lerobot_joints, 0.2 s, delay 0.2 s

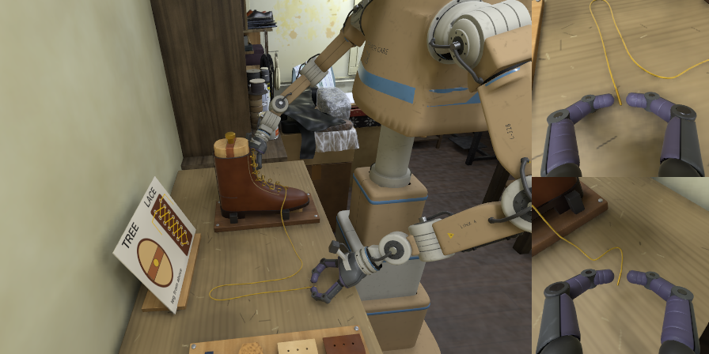R joints 33 38 -65 67 -18 1 134, 484 -219 46, 53 53 -67, 71 -71 0, 15, tips 0 -16 130, 0 16 131. L joints -14 43 -47 90 22 -11 130, 324 315 2, 76 -17 -63, -22 -98 0, 14, tips 0 15 130, 0 -15 130. Torso joints 668. Base. Camera 447 828 642, -4 -86 -51, -100 8 -5
{"right_j1.pos": 33.1, "right_j2.pos": 37.8, "right_j3.pos": -65.4, "right_j4.pos": 67.1, "right_j5.pos": -18.5, "right_j6.pos": 1.3, "right_j7.pos": 134.3, "right_grip.pos": 12, "right_thumb_x.pos": 0.0, "right_thumb_y.pos": -15.9, "right_thumb_z.pos": 130.4, "right_index_x.pos": 0.0, "right_index_y.pos": 15.7, "right_index_z.pos": 131.1, "left_j1.pos": -13.7, "left_j2.pos": 42.8, "left_j3.pos": -47.3, "left_j4.pos": 89.7, "left_j5.pos": 22.2, "left_j6.pos": -11.4, "left_j7.pos": 129.8, "left_grip.pos": 11, "left_thumb_x.pos": 0.0, "left_thumb_y.pos": 15.3, "left_thumb_z.pos": 129.6, "left_index_x.pos": 0.0, "left_index_y.pos": -15.5, "left_index_z.pos": 130.3, "t1.pos": 667.5, "forward.pos": 0.0, "left.pos": 0.0, "turn_left.pos": 0.0}

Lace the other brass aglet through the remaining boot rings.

{"right_j1.pos": 33.0, "right_j2.pos": 39.2, "right_j3.pos": -65.6, "right_j4.pos": 69.7, "right_j5.pos": -19.0, "right_j6.pos": 1.3, "right_j7.pos": 133.5, "right_grip.pos": 12, "right_thumb_x.pos": 0.0, "right_thumb_y.pos": -15.8, "right_thumb_z.pos": 130.4, "right_index_x.pos": 0.0, "right_index_y.pos": 15.9, "right_index_z.pos": 131.0, "left_j1.pos": -13.7, "left_j2.pos": 42.7, "left_j3.pos": -47.4, "left_j4.pos": 89.5, "left_j5.pos": 22.2, "left_j6.pos": -11.3, "left_j7.pos": 129.7, "left_grip.pos": 8, "left_thumb_x.pos": 0.0, "left_thumb_y.pos": 11.7, "left_thumb_z.pos": 129.6, "left_index_x.pos": 0.0, "left_index_y.pos": -10.2, "left_index_z.pos": 130.4, "t1.pos": 667.4, "forward.pos": 0.0, "left.pos": -0.1, "turn_left.pos": 0.0}
